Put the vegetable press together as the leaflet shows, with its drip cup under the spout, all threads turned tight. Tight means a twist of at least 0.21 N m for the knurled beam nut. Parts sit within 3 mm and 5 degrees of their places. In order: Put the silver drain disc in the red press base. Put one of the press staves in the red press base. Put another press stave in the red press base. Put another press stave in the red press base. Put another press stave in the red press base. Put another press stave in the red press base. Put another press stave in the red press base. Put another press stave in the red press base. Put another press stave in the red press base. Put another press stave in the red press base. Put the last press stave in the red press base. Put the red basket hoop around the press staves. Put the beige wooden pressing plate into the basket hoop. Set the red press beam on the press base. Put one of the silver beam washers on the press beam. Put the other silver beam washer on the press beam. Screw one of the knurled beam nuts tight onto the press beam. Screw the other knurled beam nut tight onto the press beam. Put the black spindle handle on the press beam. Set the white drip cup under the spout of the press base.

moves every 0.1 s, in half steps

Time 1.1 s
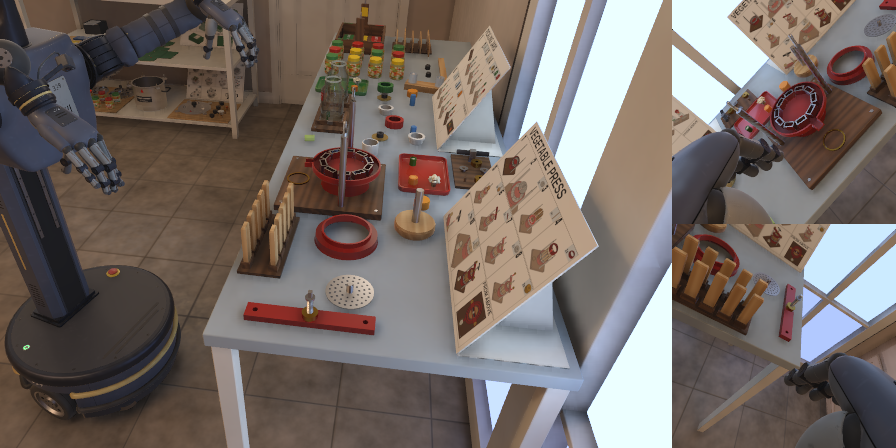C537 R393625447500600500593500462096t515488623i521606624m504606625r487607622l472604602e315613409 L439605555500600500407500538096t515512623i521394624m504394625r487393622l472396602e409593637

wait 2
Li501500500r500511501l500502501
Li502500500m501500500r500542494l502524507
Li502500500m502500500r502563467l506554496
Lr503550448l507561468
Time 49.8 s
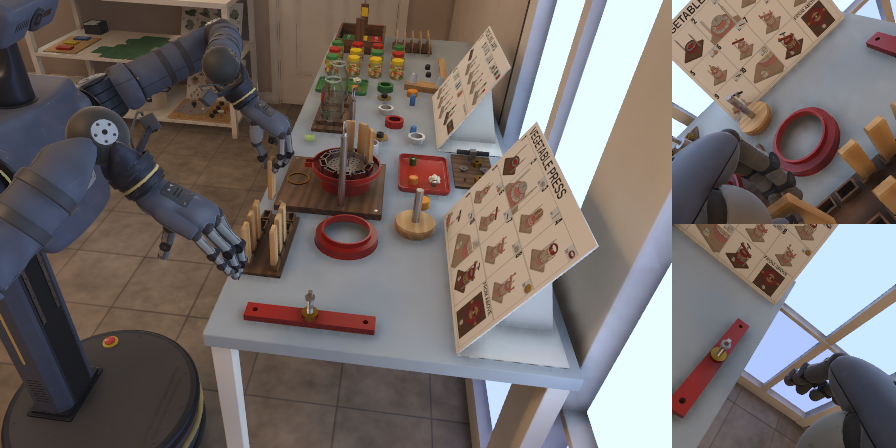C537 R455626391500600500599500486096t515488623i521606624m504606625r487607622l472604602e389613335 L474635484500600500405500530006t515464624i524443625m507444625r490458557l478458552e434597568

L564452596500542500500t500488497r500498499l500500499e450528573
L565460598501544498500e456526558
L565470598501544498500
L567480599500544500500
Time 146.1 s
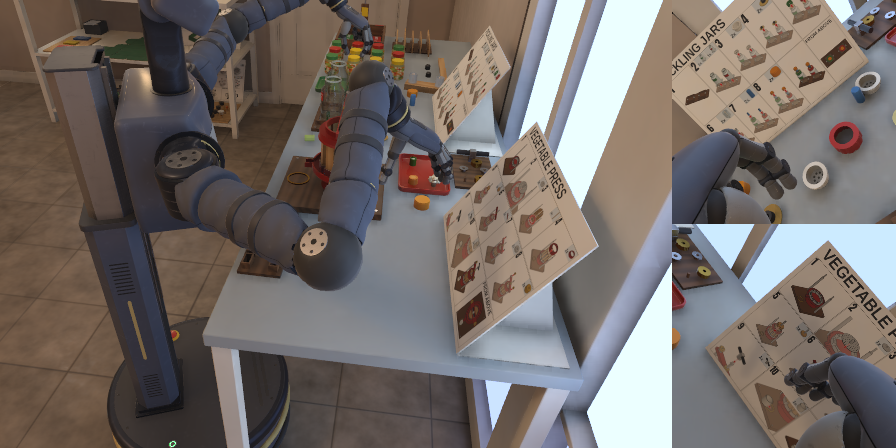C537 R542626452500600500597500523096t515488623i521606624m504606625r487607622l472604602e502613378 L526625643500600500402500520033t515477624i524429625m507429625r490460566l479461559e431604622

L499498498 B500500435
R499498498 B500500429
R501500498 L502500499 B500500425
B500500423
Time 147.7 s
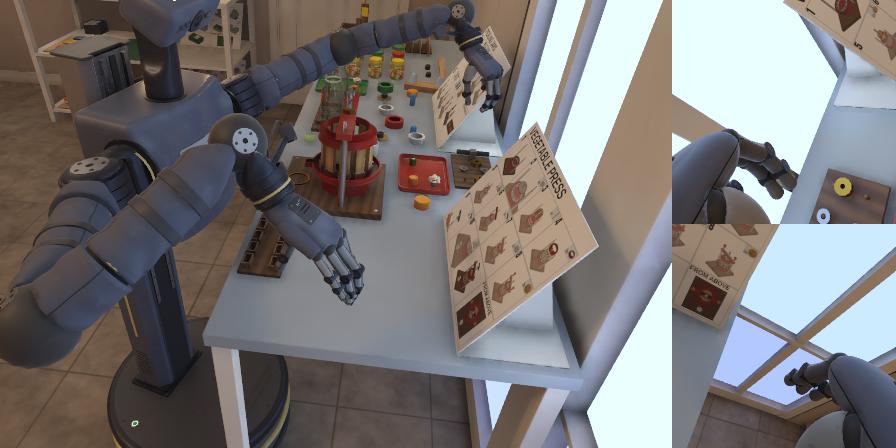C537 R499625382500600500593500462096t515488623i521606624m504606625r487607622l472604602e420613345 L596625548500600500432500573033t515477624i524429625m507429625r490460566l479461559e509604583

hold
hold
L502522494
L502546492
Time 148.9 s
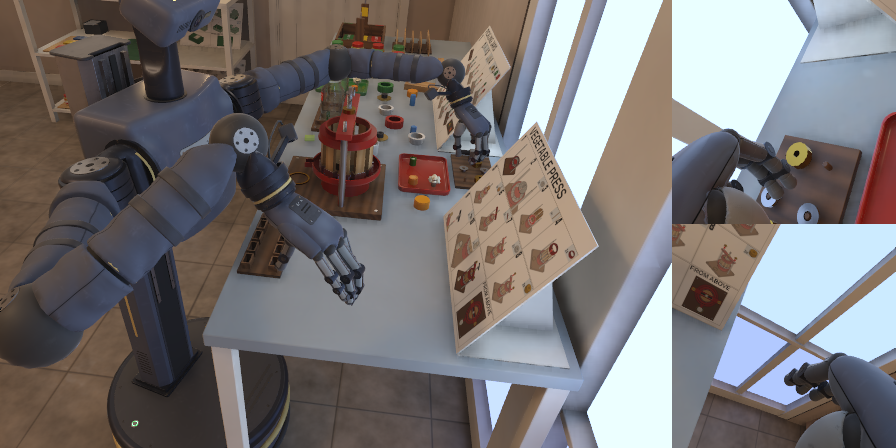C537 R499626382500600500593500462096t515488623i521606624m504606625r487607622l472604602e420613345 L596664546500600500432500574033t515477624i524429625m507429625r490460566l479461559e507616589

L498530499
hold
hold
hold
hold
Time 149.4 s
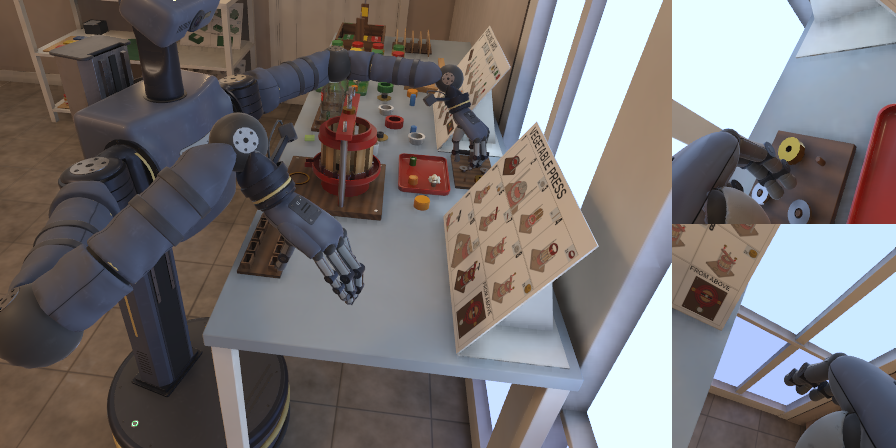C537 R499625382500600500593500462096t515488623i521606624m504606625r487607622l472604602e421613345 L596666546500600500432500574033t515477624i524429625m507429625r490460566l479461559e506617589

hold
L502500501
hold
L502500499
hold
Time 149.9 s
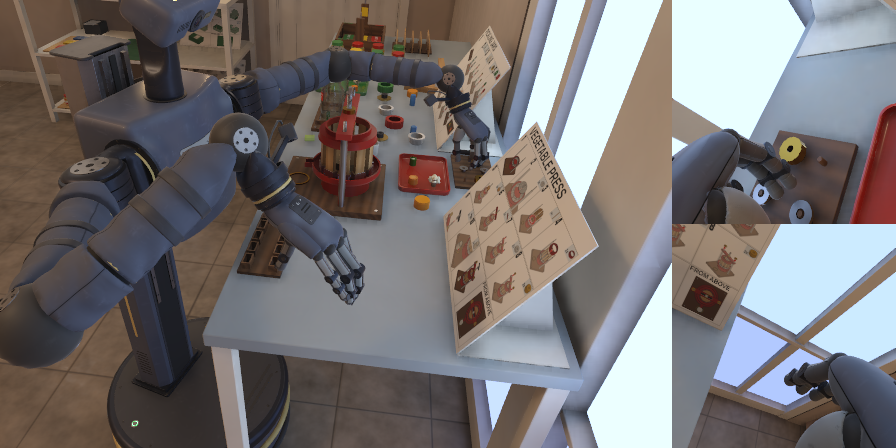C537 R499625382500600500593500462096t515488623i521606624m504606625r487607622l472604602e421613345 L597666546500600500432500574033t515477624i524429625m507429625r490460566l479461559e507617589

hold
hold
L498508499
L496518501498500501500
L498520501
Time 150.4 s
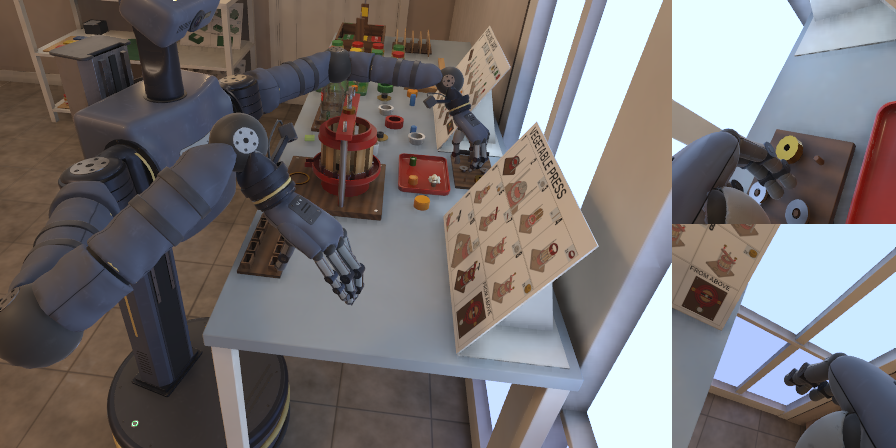C537 R499625382500600500593500462096t515488623i521606624m504606625r487607622l472604602e421613345 L596668546500600500433500574033t515477624i524429625m507429625r490460566l479461559e507618589

L500518500t500497500i500503500m500505500
Lt500496500i500504500
Lm500505500
Lt500497500i500504500m500505499
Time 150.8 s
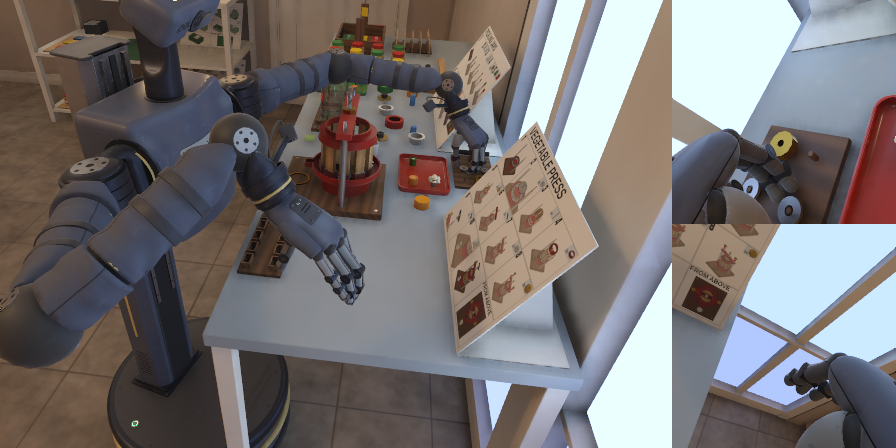C537 R499625382500600500593500462096t515488623i521606624m504606625r487607622l472604602e421613345 L596670546499600499432500574025t515474624i524433625m507434625r490460566l479461559e507619589

Lt500497501i500504501m500505500
Lt500497500i500504500m500505500
L500500500t500496500i500505500m500505500
Lt499500500i500506500m500499500
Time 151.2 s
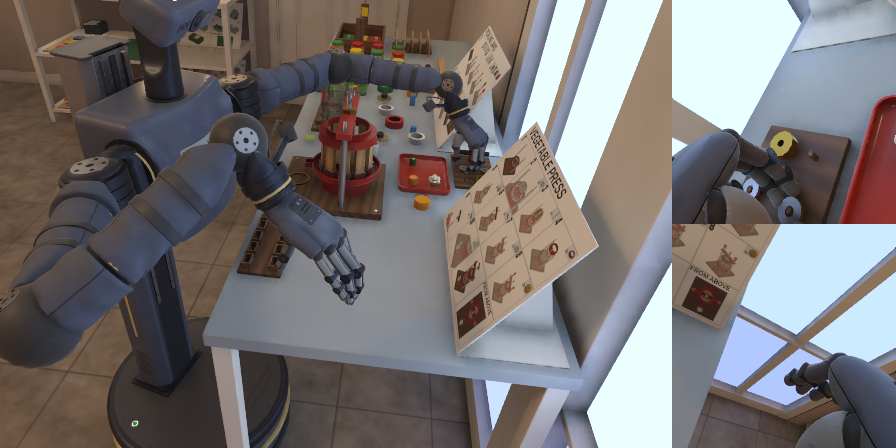C537 R499625382500600500593500462096t515488623i521606624m504606625r487607622l472604602e421613345 L596670546500600499432500574019t515472625i524437625m507438626r490460566l479461559e507619589

Li500505500
Li500506500
Lt501494499i500502499m500504499r500500499
Lt501489497i499503498m500506498r500500497l500500498
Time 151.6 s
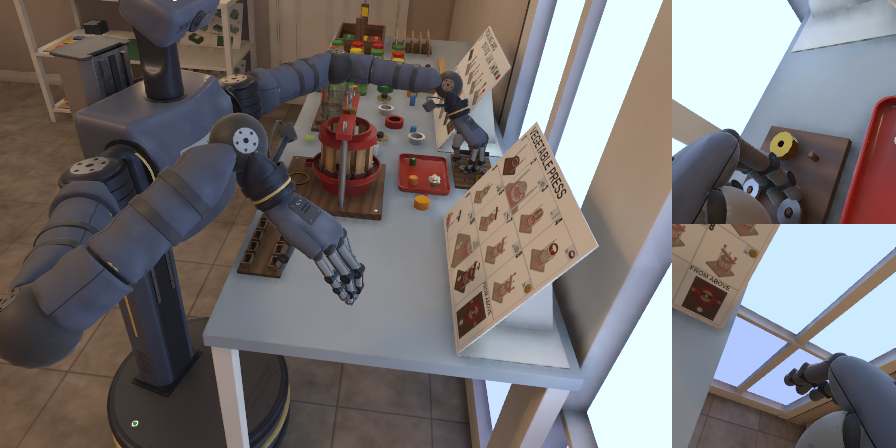C537 R499625382500600500593500462096t515488623i521606624m504606625r487607622l472604602e421613345 L596670546500600499432500574018t515472625i524442626m507438626r490460566l479461559e507619589

Lt501491498i499501499
Li499502499m499504499r500500497l501500497
Lr500500497
Lr500500497l501499498
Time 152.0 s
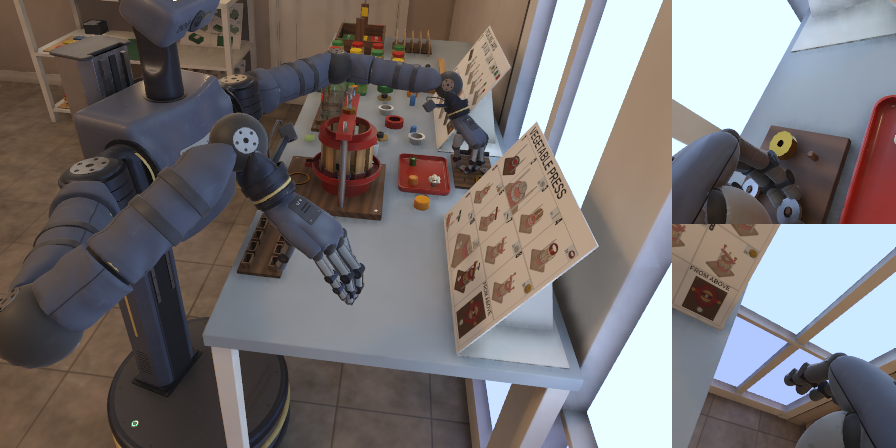C537 R499625382500600500593500462096t515488623i521606624m504606625r487607622l472604602e421613345 L596670546500600499432500574016t515471624i523441625m506438626r490460562l479461556e507619589

L499498502i500503499r500500497l500499498
L499480502
L495456496
L473436484500508500500m500505498r500499498l500499498
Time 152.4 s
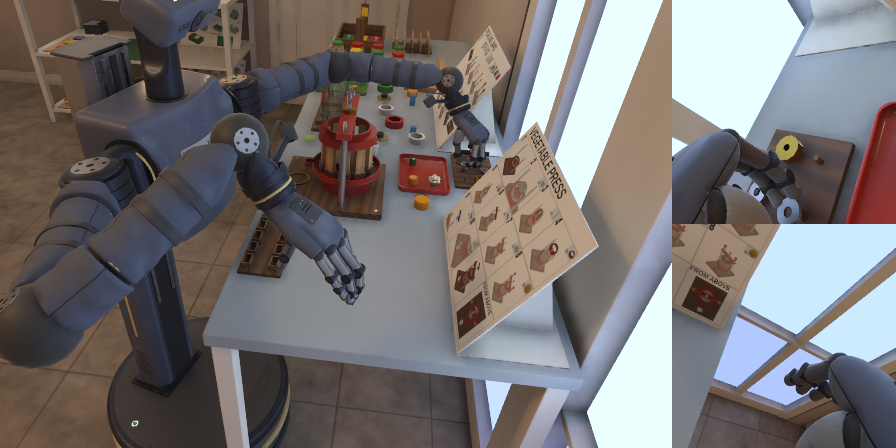C537 R499625382500600500593500462096t515488623i521606624m504606625r487607622l472604602e421613345 L596666546500600499432500574016t515470624i524441625m506438626r490460560l479460554e506618589

L448428470500516500500
L427430458500522500500
L413436449500524500500t500492498i499504499m500506498r500499499
L409440448500526500500t500491498l500499499e473488521
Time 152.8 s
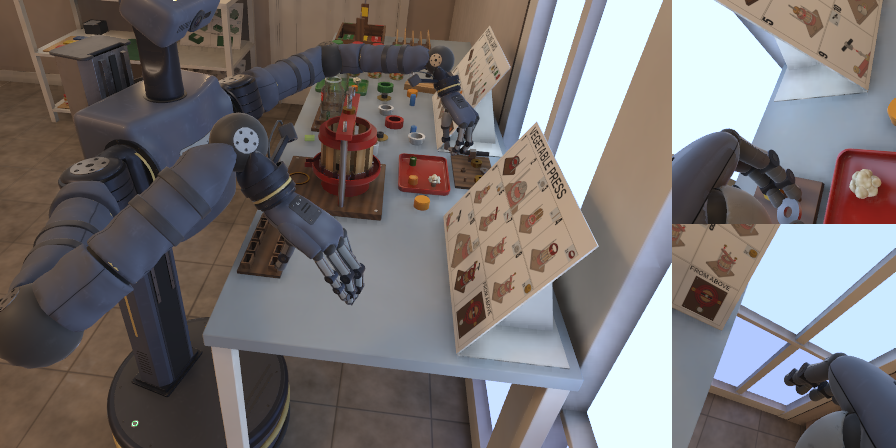C537 R499625382500600500593500462096t515488623i521606624m504606625r487607622l472604602e421613345 L581651537500600500444501583016t515470624i524441625m506438626r490459558l479459552e500616594

L407440446499528502500r499499499
L407440446499528502500r499499498
L407440446499528502500
L407440446499528502500
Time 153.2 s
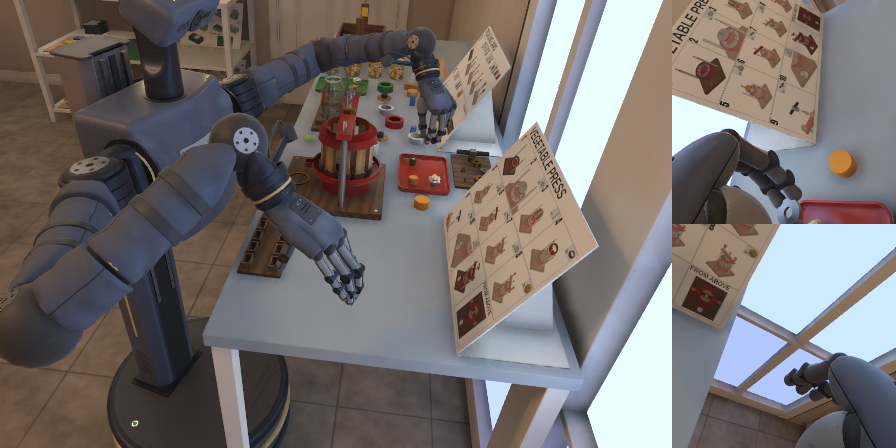C537 R499625382500600500593500462096t515488623i521606624m504606625r487607622l472604602e420613345 L561638526501600500463501593015t515470625i524441625m506439626r490458556l478458552e497614597

L407440446499526502500
L407440446499526502500
L407440446499528502500
L408440444499528502500e513470485
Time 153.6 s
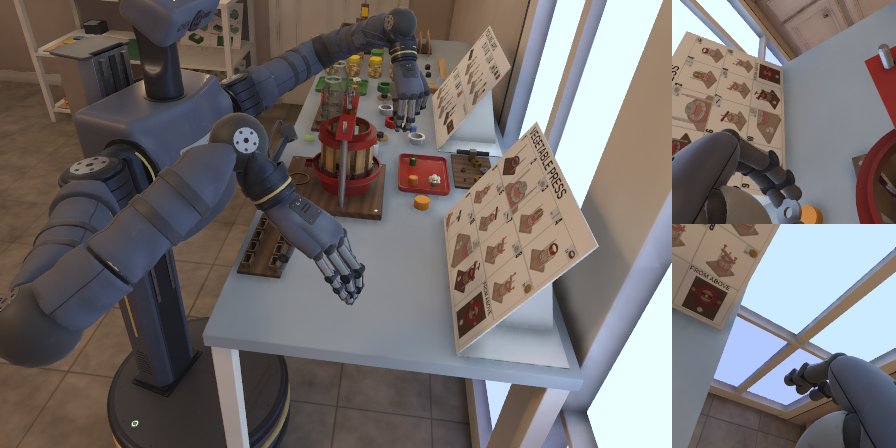C537 R499625382500600500593500462096t515488623i521606624m504606625r487607622l472604602e420613345 L544626516501600500479500598015t515470625i524441625m506439626r490458556l478458551e497611596

L408440444499528502500e516464480
L408438444499528502500e520462475
L409442446499526502500
L415454450499524502500
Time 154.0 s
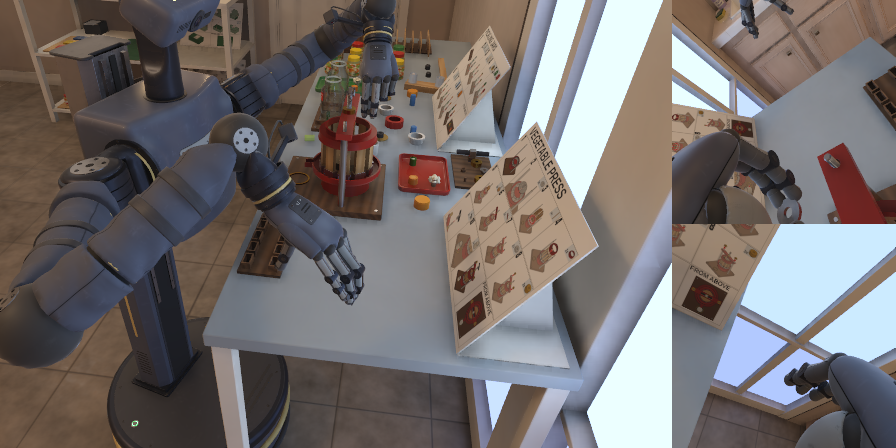C537 R499625382500600500593500462096t515488623i521606624m504606625r487607622l472604602e421613345 L521612502501600500502500600015t515470625i524441625m506439626r490458556l478458551e501603591

L427474458499522502500
L457506475499514502500
L486530492
L500528500
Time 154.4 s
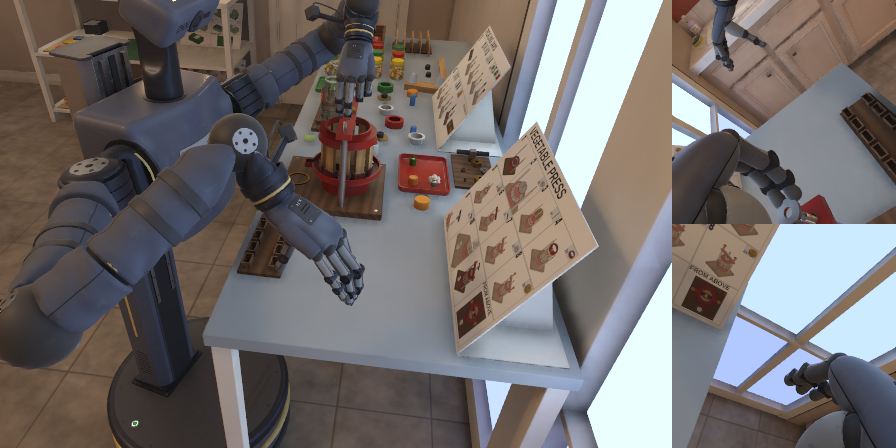C537 R499625382500600500593500462096t515488623i521606624m504606625r487607622l472604602e421613345 L511611496500600500513500599015t515470625i524441625m506439626r490458556l478458551e503601588

hold
L500500500
hold
hold
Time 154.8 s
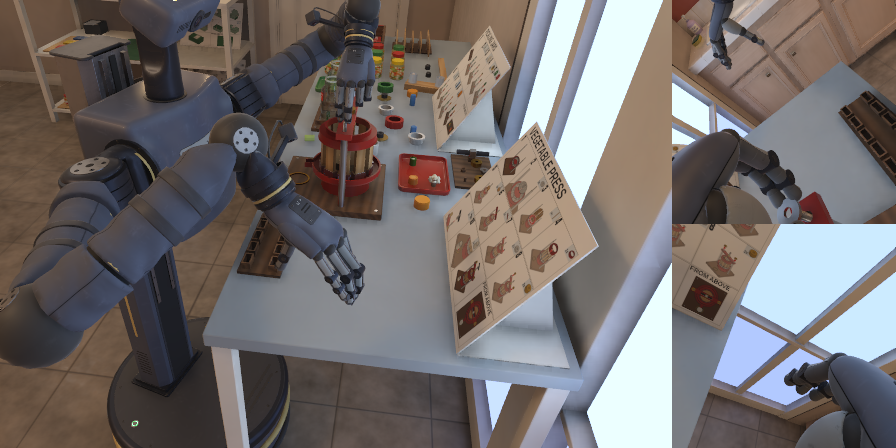C537 R499625382500600500593500462096t515488623i521606624m504606625r487607622l472604602e421613345 L511613496500600500513500599015t515470625i524441625m506439626r490458556l478458551e503601589

hold
hold
L499500502
hold
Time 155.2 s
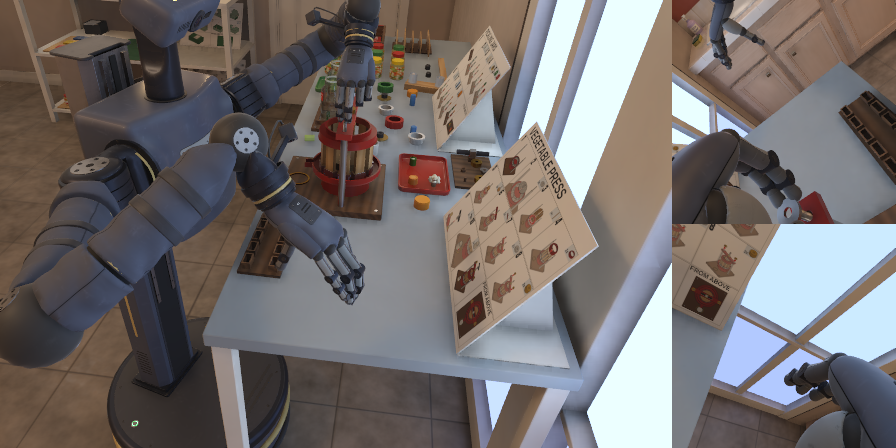C537 R499625382500600500593500462096t515488623i521606624m504606625r487607622l472604602e421613345 L511613496500600499513501599015t515470625i524441625m506439626r490458556l478458551e503601589

L500500500
hold
hold
L498508499497500495500i499503499m500506497r500499500l500500499
L494518498494502492500
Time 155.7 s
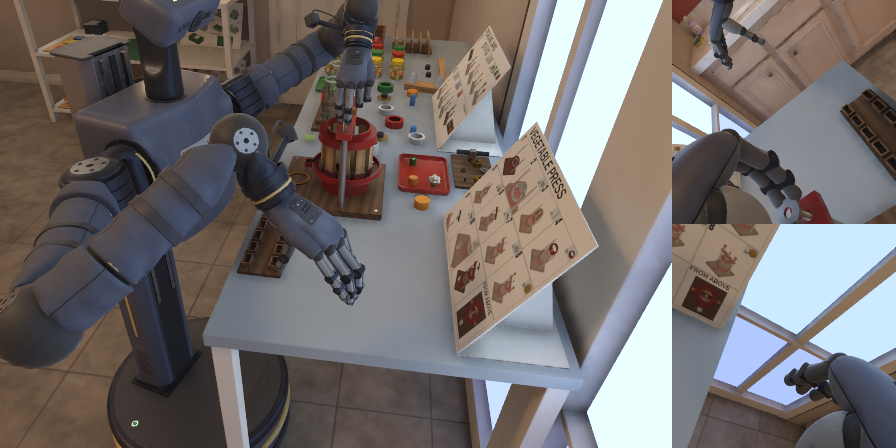C537 R499625382500600500593500462096t515488623i521606624m504606625r487607622l472604602e421613345 L511614496502600498513502599015t515470625i524441625m506439626r490457556l478458551e503602589

L494522498
L498520499
L500520500
L500518500
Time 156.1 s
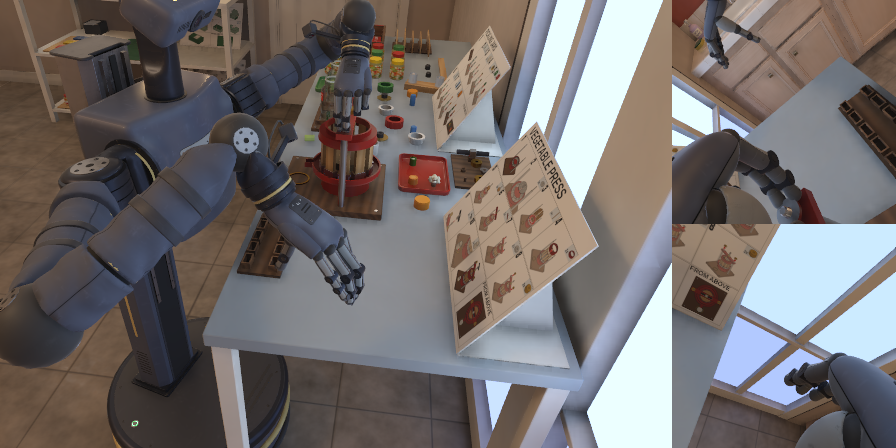C537 R499625382500600500593500462096t515488623i521606624m504606625r487607622l472604602e421613345 L510619496503600497513503599015t515471625i523441625m506439625r490457556l478458551e502604591

L500510500
hold
hold
hold
L500502500t500496499i500501500m500503499
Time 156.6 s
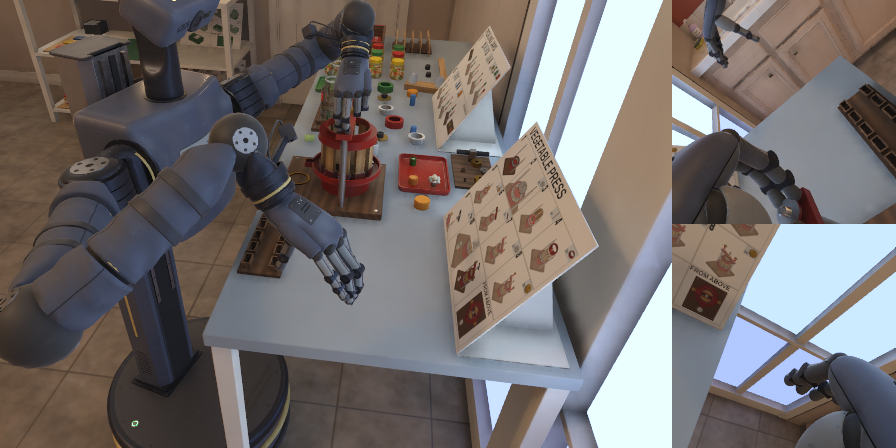C537 R499625382500600500593500462096t515488623i521606624m504606625r487607622l472604602e421613345 L510619496504600497513502599016t515470625i523441625m506439625r490457556l478458551e502605591

L500500500t499500500i500501500m500501500
Lt500502500i500499500m500499500
Lt500503500i500497500m500497500
Lt500504500i500496500m500496500
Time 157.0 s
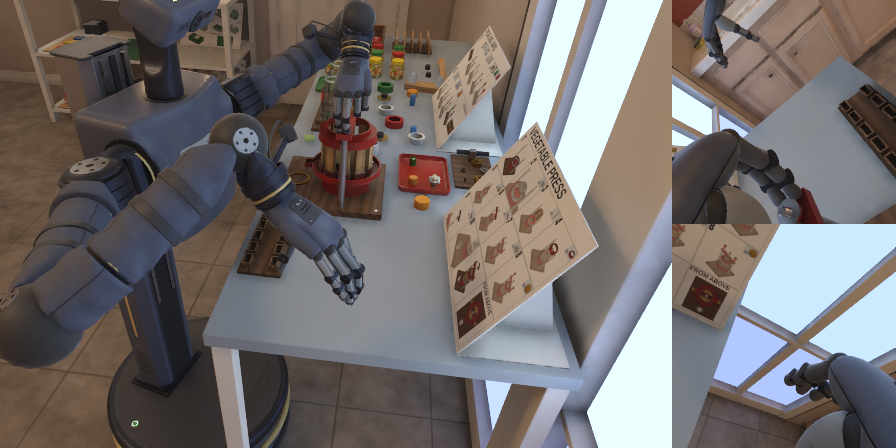C537 R499625382500600500593500462096t515488623i521606624m504606625r487607622l472604602e421613345 L510619496503600497513503599020t515473625i524439626m507436626r490457556l478458551e502605591

L500496500t500506500i500491500m500493500r500501502l500501501
L502476501t500506500r500500504l501503503e499484496
L512462501500496500500t500502500i500496500m500498500r500501504l500501504
L553476505500482500500i500497500m500498500l501501503
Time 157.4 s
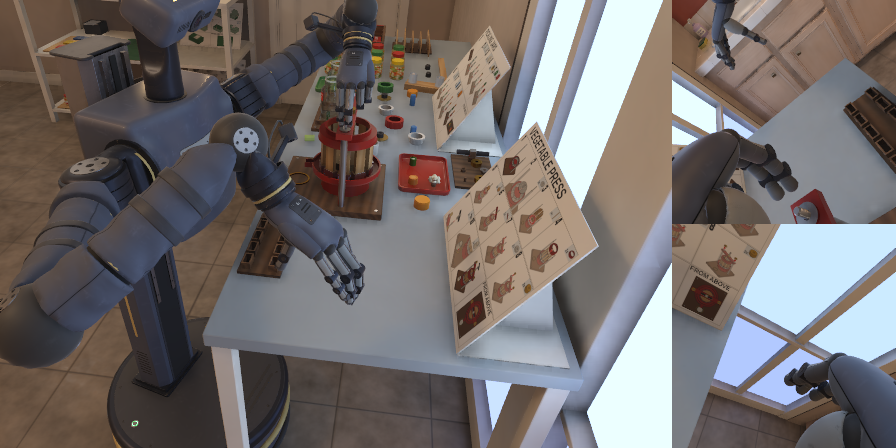C537 R499625382500600500593500462096t515488623i521606624m504606625r487607622l472604602e421613345 L513613496504600497511503599032t515478625i524431626m507431626r490458560l478460554e502602590

L595500509500468500500r500503504l501501506
L616516515502460501500r500502504
L621524521502456501500r500501505
L618532530500456500500r500500502e502508501
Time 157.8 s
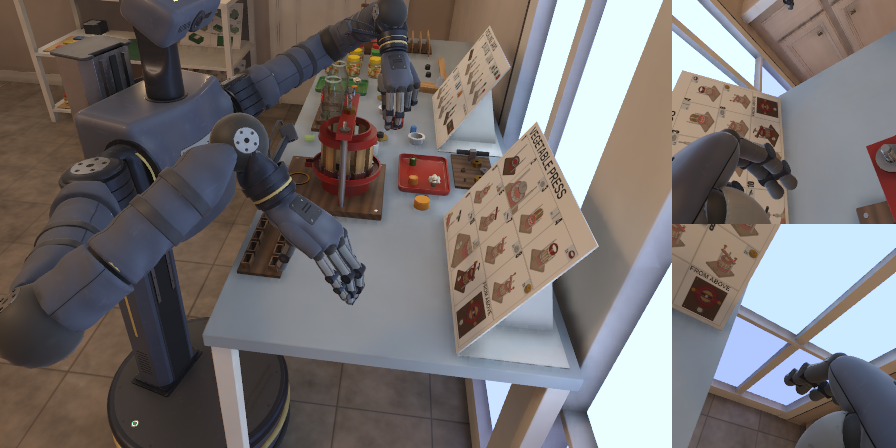C537 R499625382500600500593500462096t515488623i521606624m504606625r487607622l472604602e421613345 L538617500503600499480502598033t515477625i524430626m507429626r490460565l479461559e504604589

L612540539500456500500r500500502e496510507
L607548548500458500500
L603554555500458500500
L600556558500458500500
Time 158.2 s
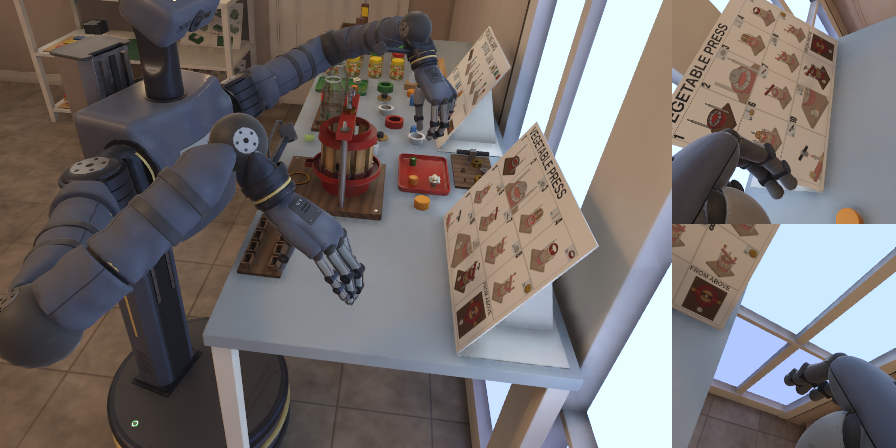C537 R499625382500600500593500462096t515488623i521606624m504606625r487607622l472604602e420613345 L561628511502600499451501587033t515477625i524429626m507429626r490460566l479461559e503607590

L598556558502458499500
L595560561502458501500
L592562562500460500500e502512501
L592562564501460498500e506504495
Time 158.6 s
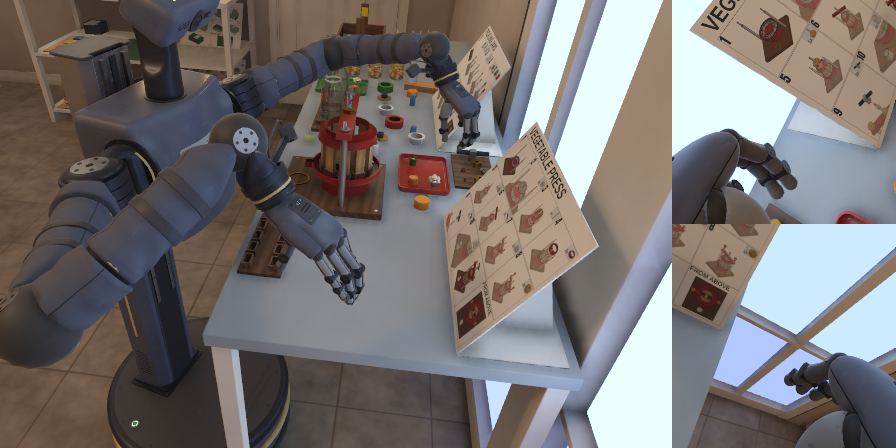C537 R499625382500600500593500462096t515488623i521606624m504606625r487607622l472604602e420613345 L582641524500600500427500568033t515477625i524429626m507429626r490460566l479461559e504610590

L592560564501460498500
L592560564500460500500
L592562562500460500500
L587564559500462500500
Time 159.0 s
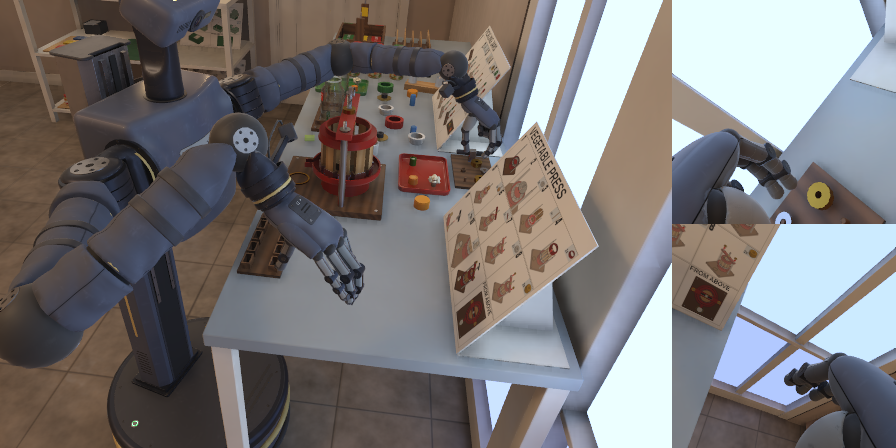C537 R499625382500600500593500462096t515488623i521606624m504606625r487607622l472604602e420613345 L601654538499600500410499543033t515477625i524429626m507429626r490460566l479461559e509612586

L576562553501466498500
L550556535501478498500
L523550515501490498500
L505530504
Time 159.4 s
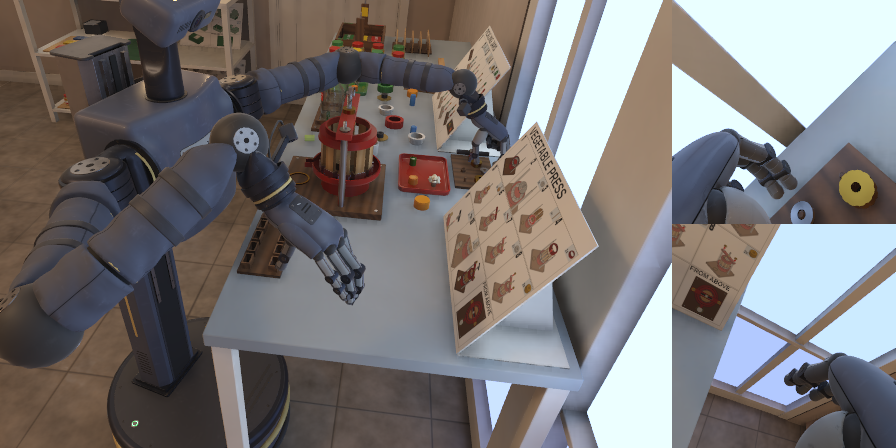C537 R499625382500600500593500462096t515488623i521606624m504606625r487607622l472604602e421613345 L610666545499600500405499531033t515477625i524429626m507429626r490460566l479461559e513615581

hold
hold
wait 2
L501500498
hold
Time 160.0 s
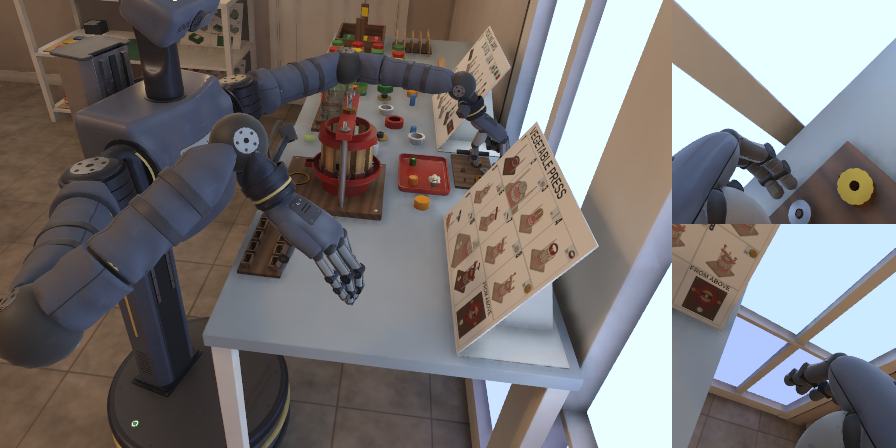C537 R499625382500600500593500462096t515488623i521606624m504606625r487607622l472604602e421613345 L610666545500600500405500531033t515477625i524429626m507429626r490460566l479461559e513616581

hold
hold
L500508500
L500518500498498499500
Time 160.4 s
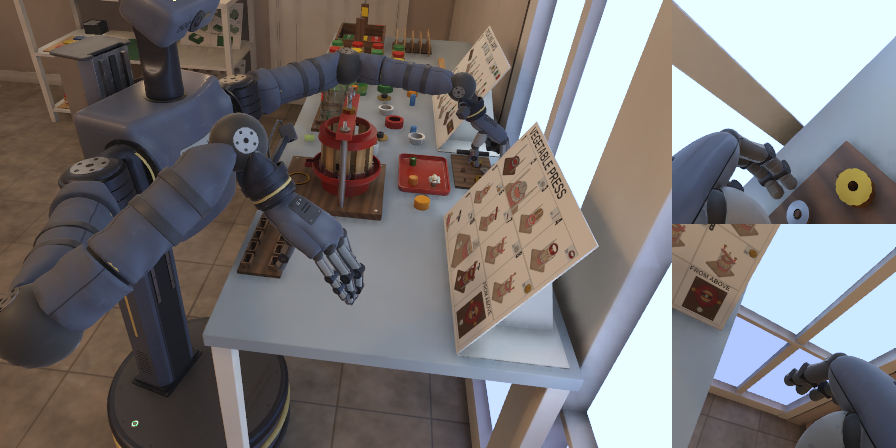C537 R499625382500600500593500462096t515488623i521606624m504606625r487607622l472604602e421613345 L610667544500600500405500530033t515477625i524429626m507429626r490460566l479461559e513616581

L499520502
L499518502t500495500i500505500m500505500
L498510499t500494500m500506500
Lt500494500i500506500m500506500
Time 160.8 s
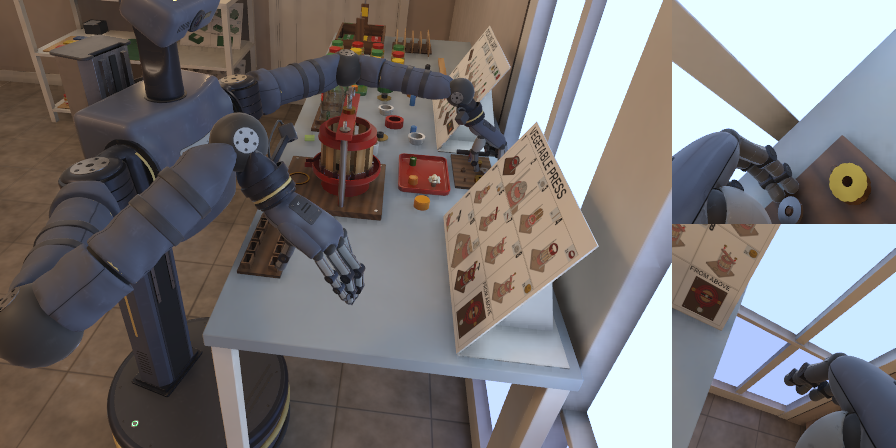C537 R499625382500600500593500462096t515488623i521606624m504606625r487607622l472604602e421613345 L610670544500600499405500530024t515473625i524434626m507434626r490460566l479461559e513617581

Lt500495500i500506500m500506500
Lt500495500i500506500m500506500
Lt500498500i500506500m500507499
Lt500496499i500502499m500503498
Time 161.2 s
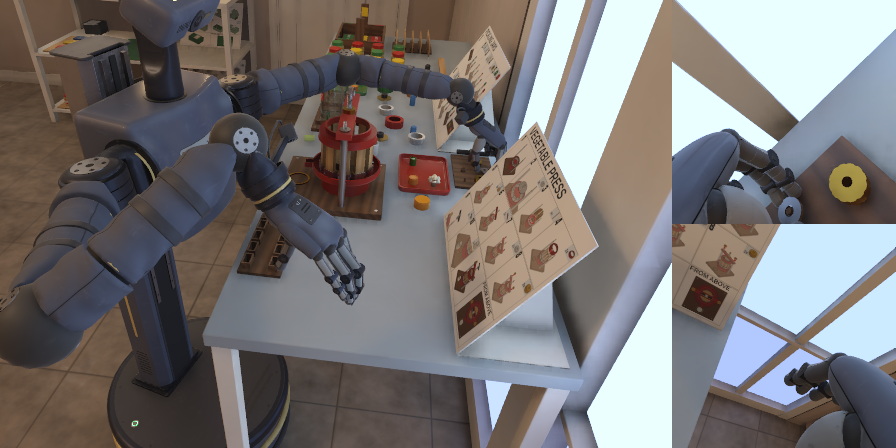C537 R499625382500600500593500462096t515488623i521606624m504606625r487607622l472604602e421613345 L610670544500600499405500530018t515471625i524439626m507438626r490460566l479461559e513617581

Lt501491497i499503498m499503497r500499498l500499499
L500502500t501488496i499503498m499503498r500500497l501500497
Lt501489497r500500497l501500497
Lt501491498i499505499m500504499r500500497l501500497
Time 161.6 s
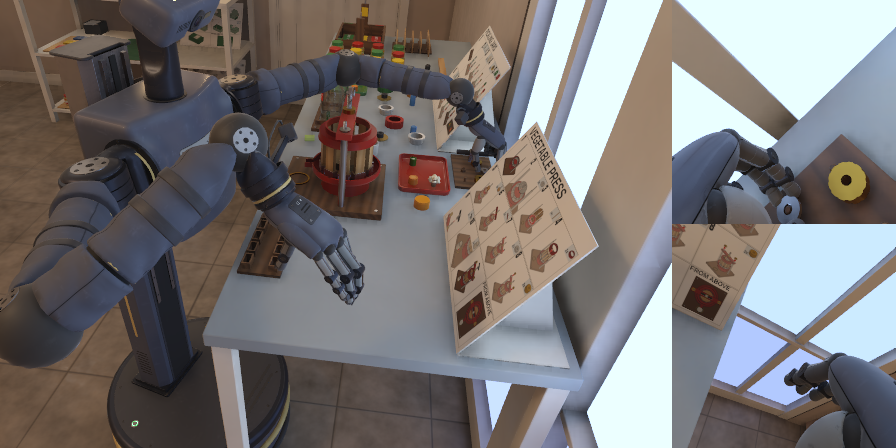C537 R499625382500600500593500462096t515488623i521606624m504606625r487607622l472604602e421613345 L610670545500600500404500530016t515469624i524438625m506437625r490460563l479461557e513617581

Lm500505499r500500497
L500496500r500500497l500500498
L500480500e498484499
L496460501t500491498r500499497l500500498
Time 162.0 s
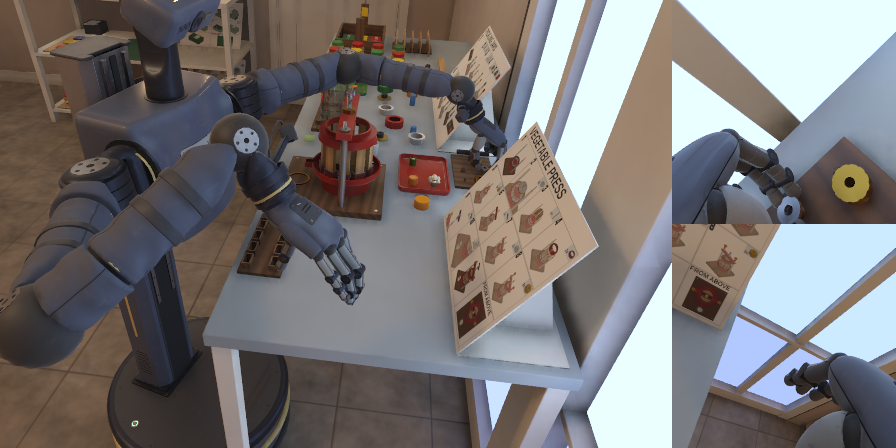C537 R499626382500600500593500462096t515488623i521606624m504606625r487607622l472604602e421613345 L610668545500600499405500530016t515469624i524439625m506438626r490460560l479461554e513616581

L473438500501504498500
L448428501500510500500r500499497l500499498
L422428502500512500500
L405436504500514500500
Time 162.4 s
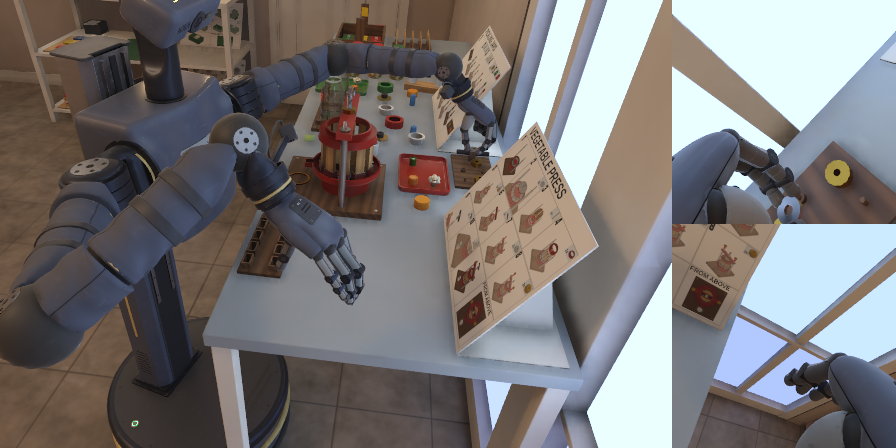C537 R499625382500600500593500462096t515488623i521606624m504606625r487607622l472604602e421614345 L597653545501600500407501536016t515469625i524439626m506438626r490459557l479460552e506613589

L399440504499516502500r500499499l500499499
L399440502499518502500
L399438502499518502500
L399438502501516502500t499491498r499499499l500499499
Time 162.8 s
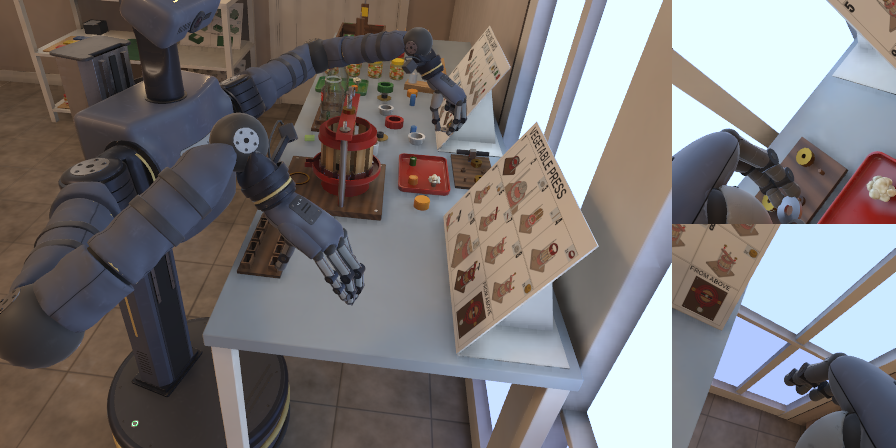C537 R499625382500600500593500462096t515488623i521606624m504606625r487607622l472604602e421614345 L575640545501600500412501548016t515469625i524439626m506438626r490458557l478459551e493616600

L398438501501516502500
L398440501499518502500
L399440504499518502500
L399440504499516502500
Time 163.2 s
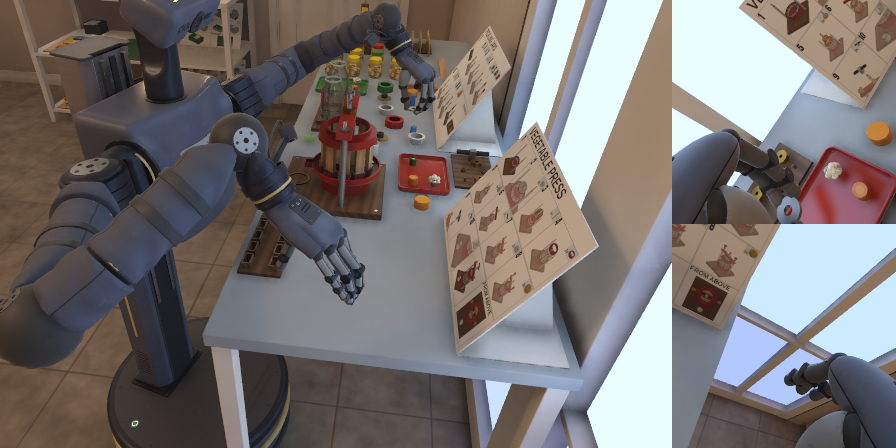C537 R499625382500600500593500462096t515488623i521606624m504606625r487607622l472604602e421614345 L553627546501600500419501558016t514469625i524439625m506438626r490458556l478458551e483619605

L399438502499516502500
L399438502499518502500
L399438502501518504500
L399442502501516504500
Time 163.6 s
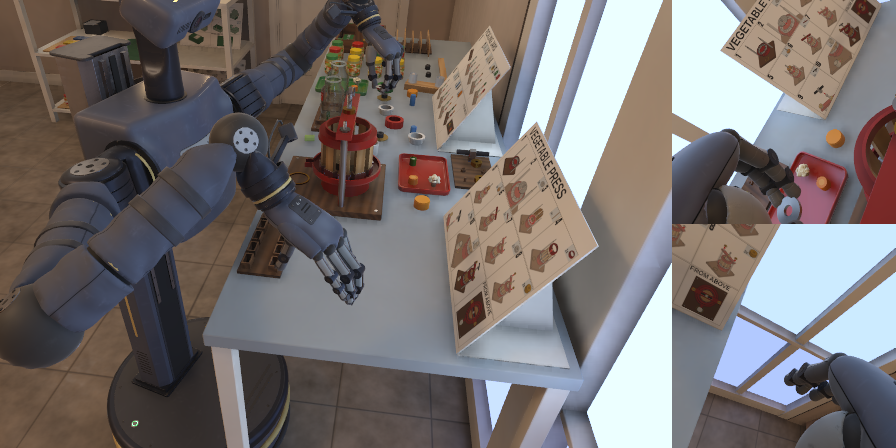C537 R499625382500600500593500462096t515488623i521606624m504606625r487607622l472604602e421614345 L531613546501600500426501568016t514469625i524439625m506438626r490458556l478458550e479621607

L408456500499516502500
L422476502499514502500
L454506501
L484528499
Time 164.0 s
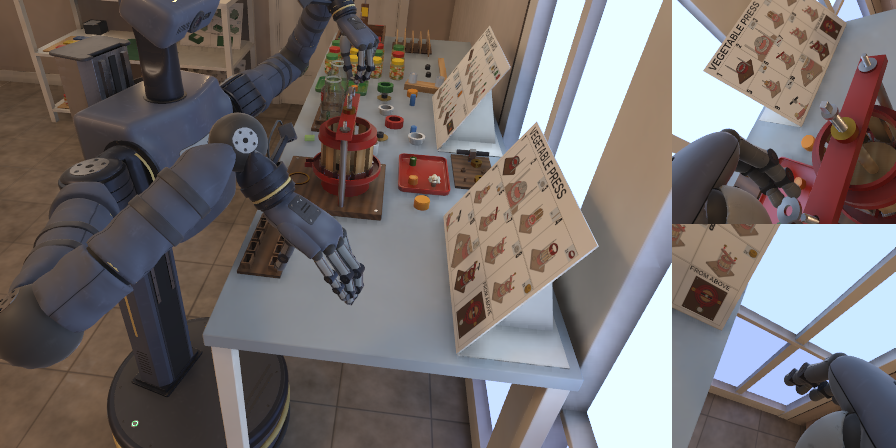C537 R499625382500600500593500462096t515488623i521606624m504606625r487607622l472604602e421614345 L517611546501600500431501573016t514469625i524439625m506438626r490458556l478458550e476623608

Re500498500 L498526499499502502500e491518502
hold
hold
hold
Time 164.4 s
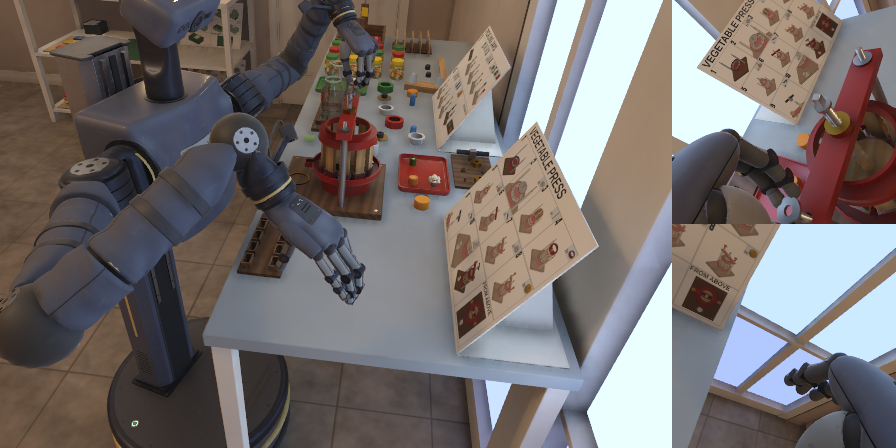C537 R499625382500600500593500462096t515488623i521606624m504606625r487607622l472604602e421613345 L517613546500600500432500573016t514469625i524439625m506438626r490458556l478458550e475625608

L500506500
L499514502502500499500
L499518502
L498518499500500500500
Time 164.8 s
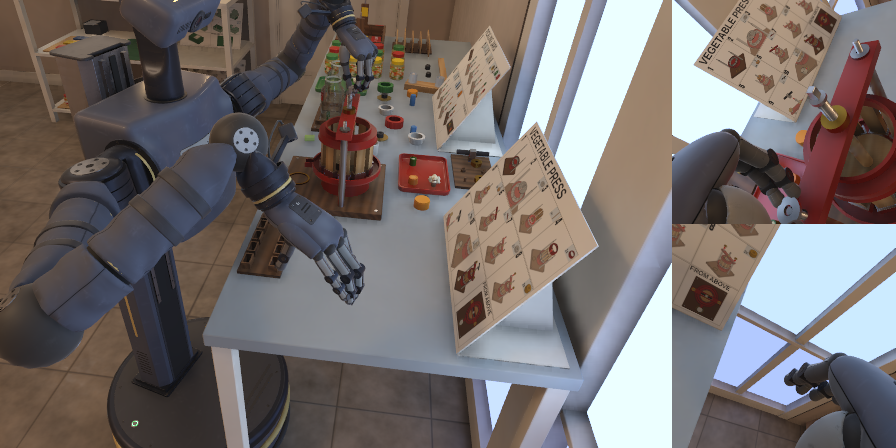C537 R499625382500600500593500462096t515488623i521606624m504606625r487607622l472604602e421613345 L517616547501600501432500573016t514469625i524439625m506438626r490458556l478458550e473627609

L498518499
L500516500
hold
L500502500
L500502500
hold
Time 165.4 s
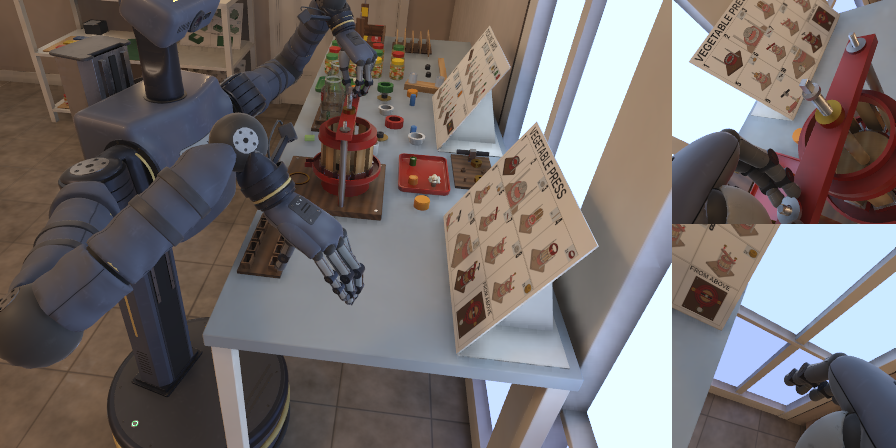C537 R499625382500600500593500462096t515488623i521606624m504606625r487607622l472604602e421613345 L517619546501600501432500573016t514469625i524439625m506438626r490458556l478458550e471628609

Lt501493498i499503499m501503498
L500500500t500498500i500501500m500501500
L500498500t500501500i500499500m500499500
Lt500502500i500498500m499498500
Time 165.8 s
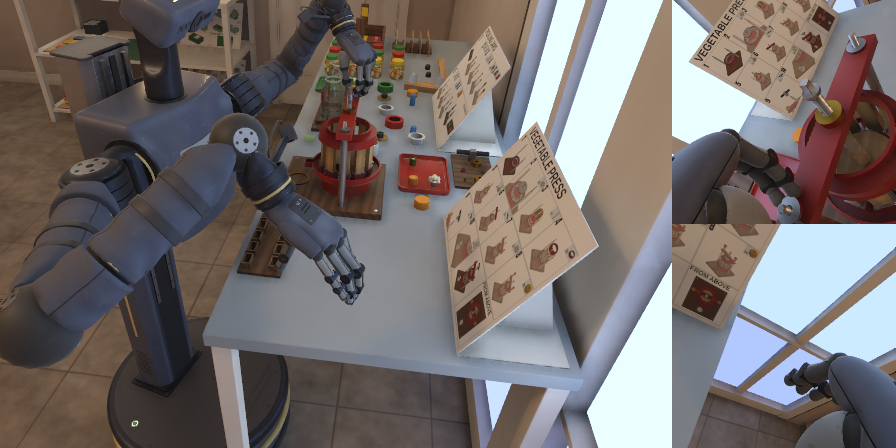C537 R499625382500600500593500462096t515488623i521606624m504606625r487607622l472604602e421613345 L517619546501600501432500573018t514470625i524438626m506437626r490458556l478458550e472628609

Lt500503500i500497500m500497500
Lt500504500i500496500m500496500
L500496500t501505500i500494500m500495500r500500503l501502504
L500478500r500501504l500501503
